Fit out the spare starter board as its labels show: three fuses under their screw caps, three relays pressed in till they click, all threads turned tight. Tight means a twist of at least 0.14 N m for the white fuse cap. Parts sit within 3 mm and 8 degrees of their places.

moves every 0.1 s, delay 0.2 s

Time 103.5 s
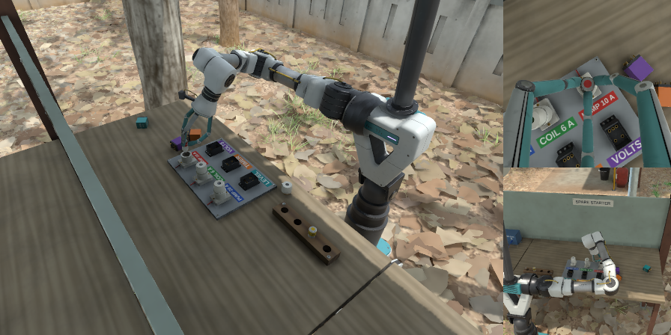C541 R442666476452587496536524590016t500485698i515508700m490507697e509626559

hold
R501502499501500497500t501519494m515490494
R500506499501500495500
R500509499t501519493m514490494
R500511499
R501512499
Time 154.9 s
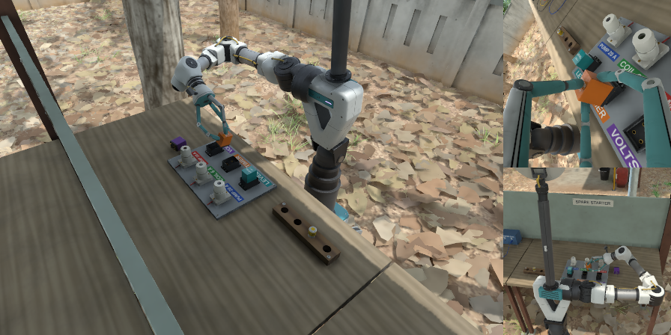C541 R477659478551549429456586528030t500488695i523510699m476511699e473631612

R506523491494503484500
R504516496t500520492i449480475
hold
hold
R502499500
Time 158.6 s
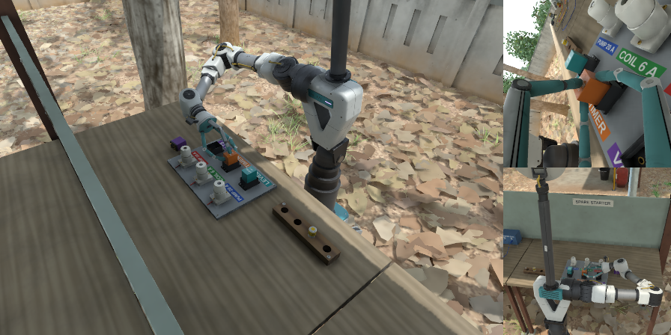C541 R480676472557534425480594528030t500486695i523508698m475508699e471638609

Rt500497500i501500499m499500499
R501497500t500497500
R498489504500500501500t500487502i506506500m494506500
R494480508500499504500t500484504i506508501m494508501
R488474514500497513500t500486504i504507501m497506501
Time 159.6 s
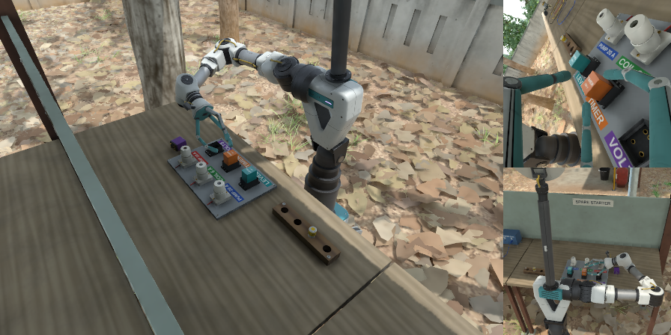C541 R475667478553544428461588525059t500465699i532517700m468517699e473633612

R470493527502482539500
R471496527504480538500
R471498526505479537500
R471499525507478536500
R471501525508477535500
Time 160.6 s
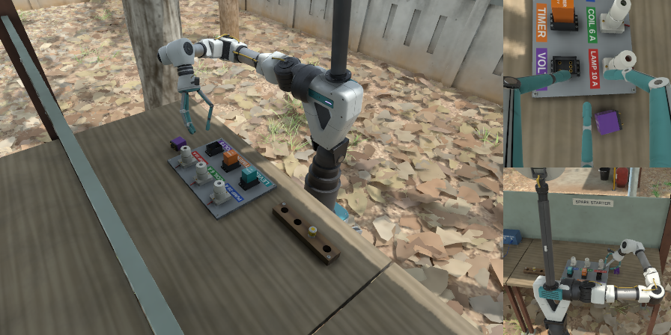C541 R449667499518586452402512485060t500464699i532518700m469518700e472630611

R479509517516473527500e495498496
R482511514516474524500e494498494
R485514508515478520500
R489515504512483515500
R494512502508490509500
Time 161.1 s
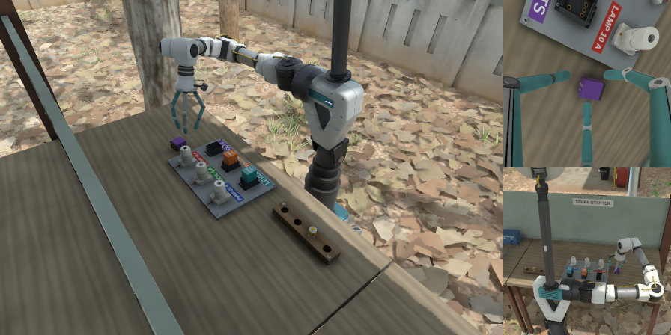C541 R436672509492596473420478445060t500464699i532518700m469518700e470629609

hold
hold
hold
hold
R501505498
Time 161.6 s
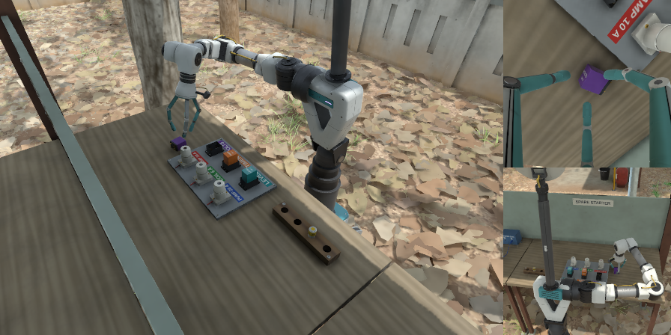C541 R432677511482597482433474431060t500464699i532518700m469518700e468629607

R500510497
R499515496
R498517496
R498517496
R498516497
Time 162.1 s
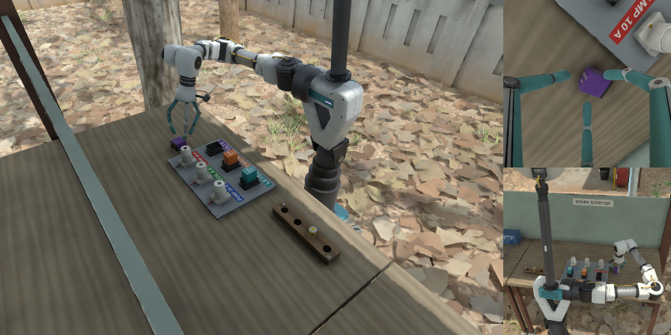C541 R431681510482597482433474431060t500464699i532518700m469518700e468630607

R498513497
R499509498
R500505499
hold
hold
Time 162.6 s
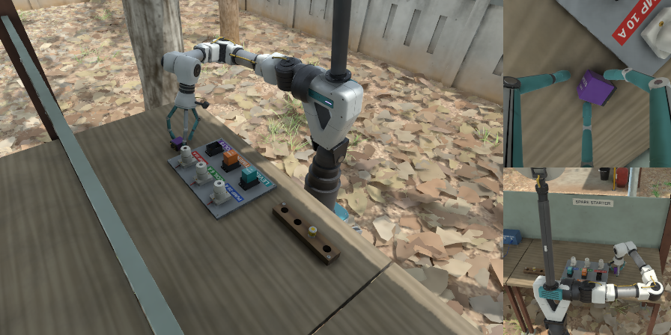C541 R430686509482597482433474431060t500464699i532518700m469518700e468631606

hold
Rt500502500i497499500m502499500
Rt500508500i492496500m507496500
Rt500511500i489494500m510494500
Rt500511500i489494500m511494500
Rt500511501i500500499m500501500
Rt500503500i497499499m503499499
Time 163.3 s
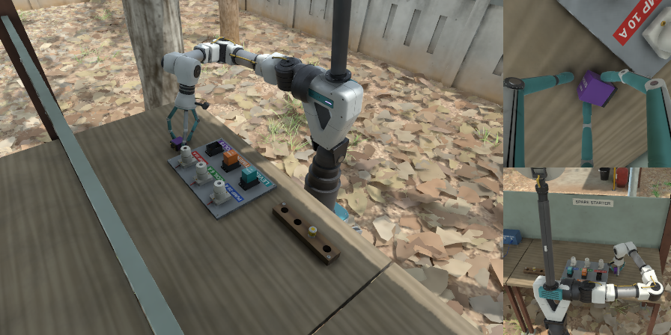C541 R430687509482597482433474431046t500472699i526515700m474515700e468631606

Rt500506497i485492495m515493495
Rt500517492i468483488m532483488
Rt500529487i454475478m546475478
Rt500527488i451477476m549477476
R502497499
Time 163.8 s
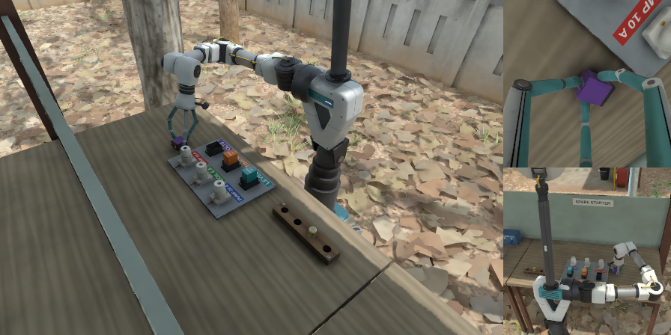C541 R430687509482597482433474431033t500485697i524509699m475510699e468631606

R503489499t500524490i451478476m549478476
R505480498499501499500
R509472496494507494500
R514470495489514488500
R518473494485521481500
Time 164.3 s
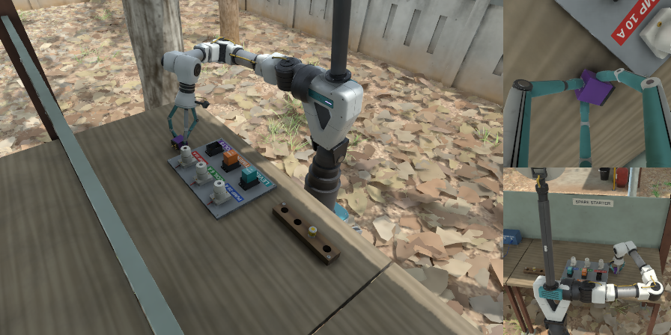C541 R430685509482597481432474431030t500487695i524509699m476509699e468631606

R520476494483525476500
R521480493483527472500t500523491i450479476m550478476
R521482493484527470500
R522484493485527469500
R522486493487526468500
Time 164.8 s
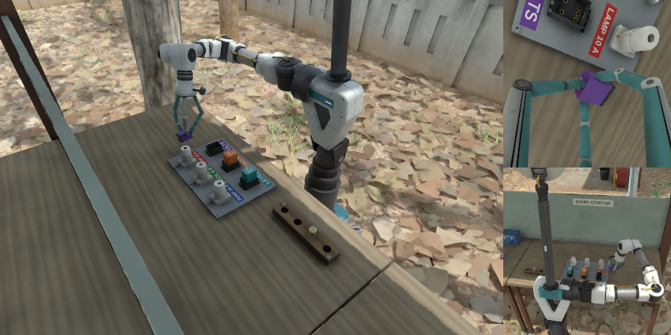C541 R437676506497595468414482453030t500487695i524509699m476509699e471629610

R521488493488526466500m551479476
R520489492489524465500
R520491492491523463500
R520492493493522462500
R519493493494520461500t500522491i449480475m551480475
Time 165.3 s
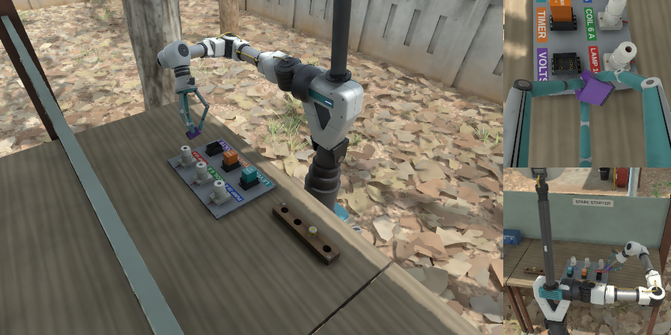C541 R448669502525580446403524492030t500488695i524509699m476509699e477628615

R519495493495519461500
R518496493496517460500
R517498494498515459500
R516500494499512459500
R514503495499510462500
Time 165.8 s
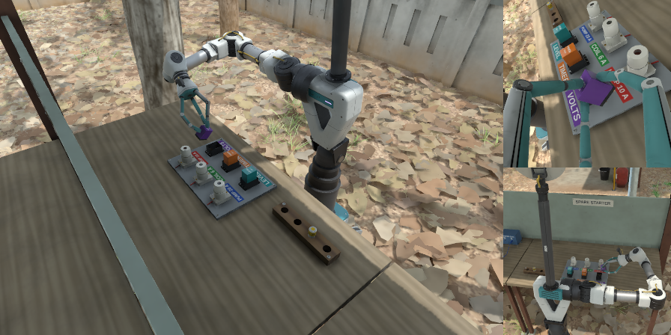C541 R457665498545556431431571513030t500488695i523509699m476510699e481627618

R511507496499508468500t500521492m552480475
R508509497500506475500
R505507498500503484500
hold
Ri448480474
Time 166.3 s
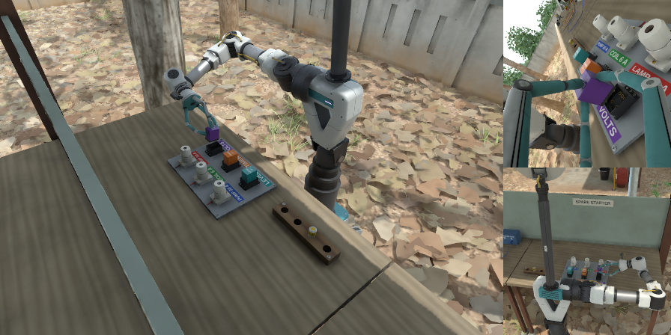C541 R463665496557530423477595520030t500488695i524509699m476510699e481628618

hold
Rm553480474
Rt500520493
R501500500501500501500
R501502499503500501500
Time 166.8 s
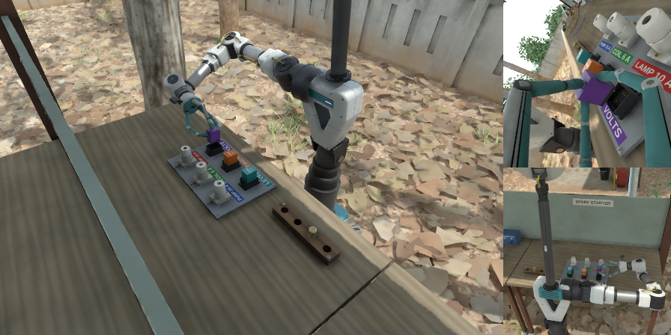C541 R463666496558526423484597520030t500488695i523509699m476510699e480629618

R501505498505500502500
R502508498506500502500
R502510498505500502500t500519493i447481474
R502510499
R502511499502500501500
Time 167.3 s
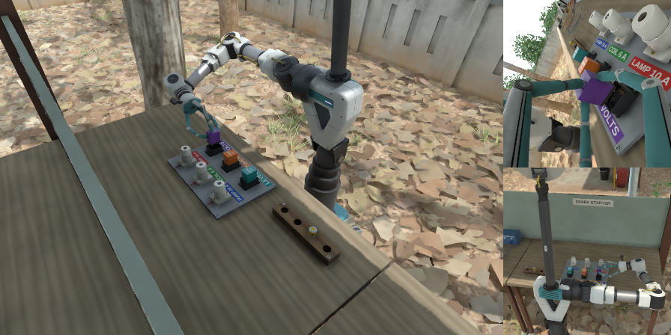C541 R463668495558530424483595524030t500488695i524509699m476510699e480629617

R501511500
R501511500
R501511500
R501512500t500518494m553481474
R501513501
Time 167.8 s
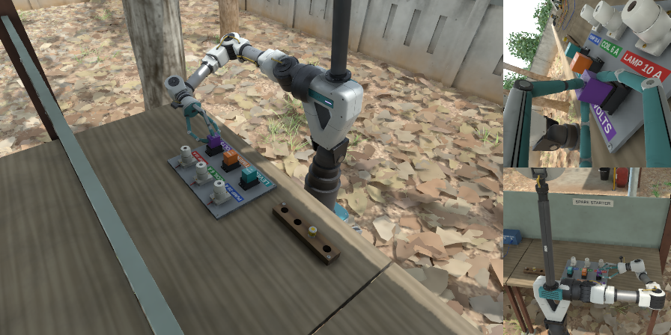C541 R463673495557533425481594527030t500488695i523509699m476510699e479630617

R500516502i446481473m554482473
R500518502
R499517502t500529487i452481477m548480477
R499515502
R501509501
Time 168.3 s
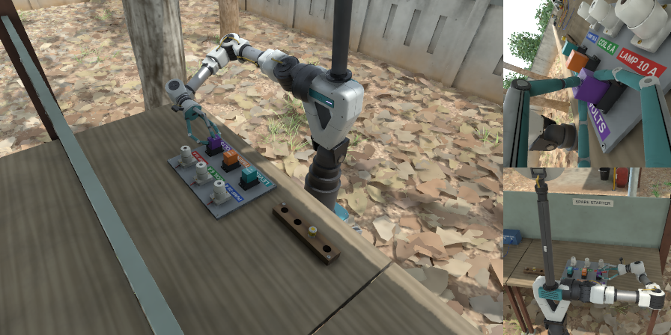C541 R463676496558532425482595526032t500482697i524504698m476505698e478630616

R502502499
R503496498
R503492498
R503491498
Rt500529490i452481476m549481476
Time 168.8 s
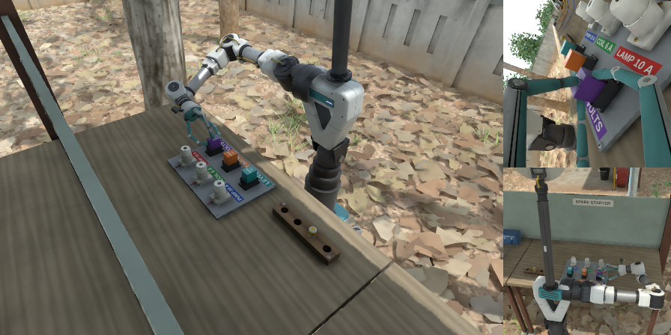C541 R463677496558532425482595526032t500481696i523502698m476503698e478631616

Rt500526491i451478475m549478475
hold
hold
Rt500512496i474487490m526487491
Rt500499500i500499500m500500501
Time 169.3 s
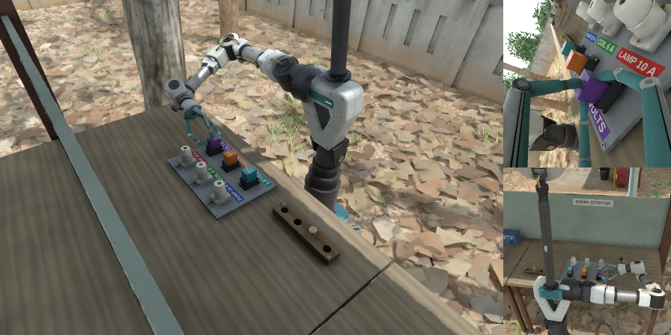C541 R463676496557533425481594528030t500486695i523507699m476507699e479630617

Ri501500500m499500500
R502497499t500498500i501500500
R502498499500500499500t500497500i501500500m499500499
R501496500t500497500i501501499
R500487503501500500500t500488502i506506500m494506500
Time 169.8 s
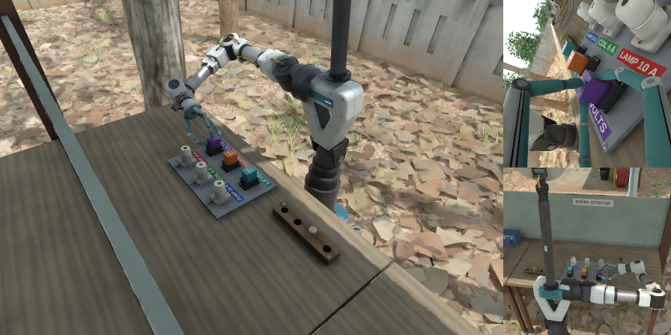C541 R463675495557533425481594527034t500485695i526508699m473509699e479630617

R498474506503501503500t500480503i509510500m491510500
R501458508508502511500t500476503i512512500m488512500e515489512
R505448508514504519500t500481502i511510500m489510500
R512444506520507528500t500489501m494506500
R517446503524508533500
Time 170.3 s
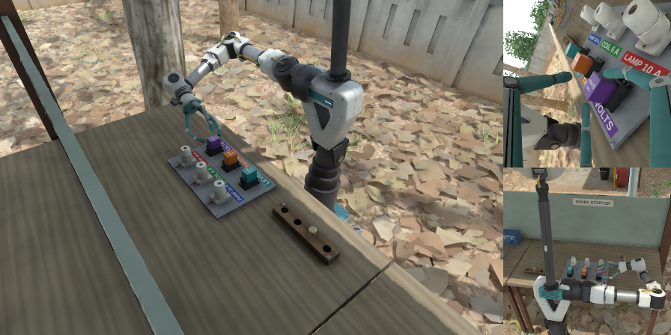C541 R462671496557535425480594529059t500467698i534516699m466517699e481628618

R520451500526509536500t500498500
R521457498526510537500
R520464496524511536500
R518471496522510534500
R513478496518509528500
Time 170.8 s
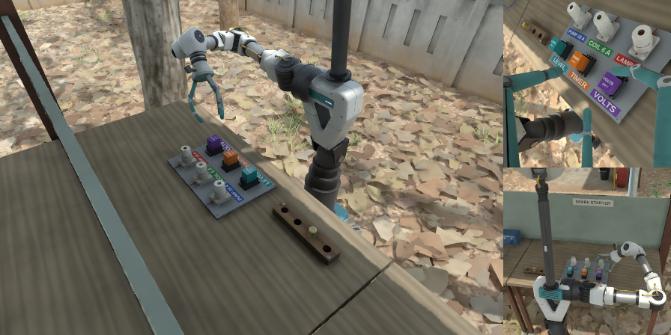C541 R467651499523577440447562559084t500452699i542524699m458524699e483624620

R509485497513507522500
R506490498508505513500
hold
R502498500502501502500
hold
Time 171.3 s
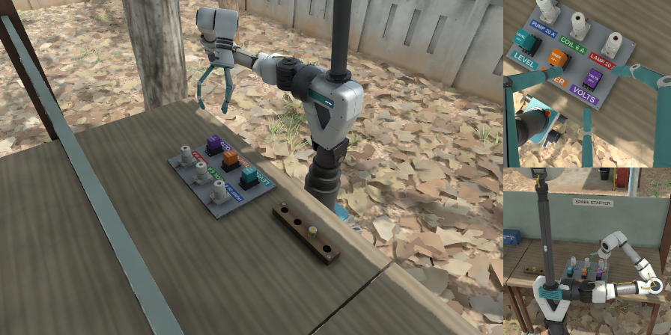C541 R469644499485590459438524575084t500451699i542524699m458524699e463627601

hold
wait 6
R502498499
hold
hold
hold
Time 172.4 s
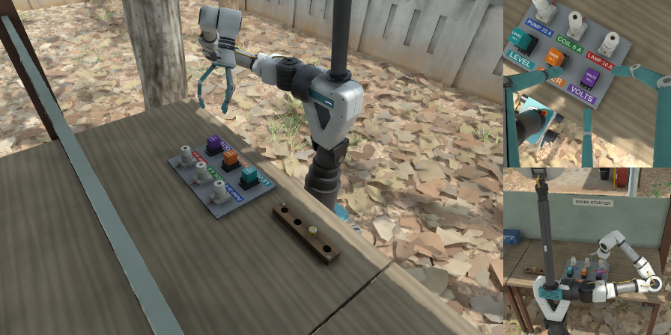C541 R469644500483590461439521576084t500451699i542524699m458524699e461626599

hold
hold
hold
hold
hold
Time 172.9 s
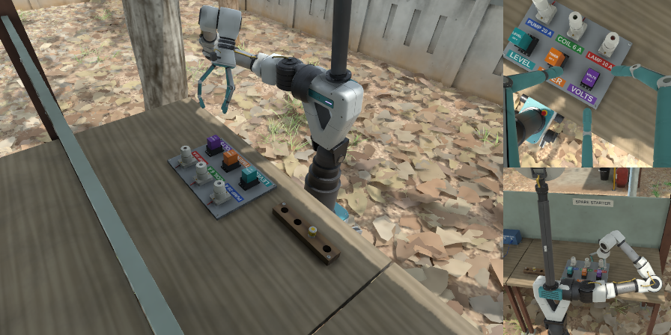C541 R469644500483590461439521576084t500451699i542524699m458524699e461626599

done
